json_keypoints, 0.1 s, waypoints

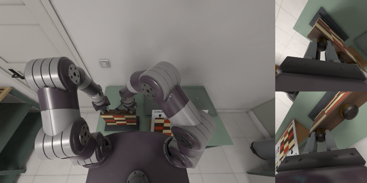R 315 56 299, 1 -1 -100, 57 82 0, 28. L 315 230 297, -4 0 -100, 52 -86 -2, 28. Base. Head 0 54. Camera 15 2 945, 58 0 -81, 0 -100 0
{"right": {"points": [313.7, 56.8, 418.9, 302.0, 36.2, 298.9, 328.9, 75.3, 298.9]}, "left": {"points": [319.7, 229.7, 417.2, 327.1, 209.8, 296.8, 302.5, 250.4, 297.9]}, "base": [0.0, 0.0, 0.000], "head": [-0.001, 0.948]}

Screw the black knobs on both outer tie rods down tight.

{"right": {"points": [312.4, 57.6, 420.0, 307.0, 48.9, 300.1, 320.7, 63.4, 300.0]}, "left": {"points": [319.7, 228.0, 418.2, 319.5, 218.9, 298.2, 311.9, 237.4, 298.4]}, "base": [-0.2, 0.6, 0.000], "head": [0.016, 0.950]}
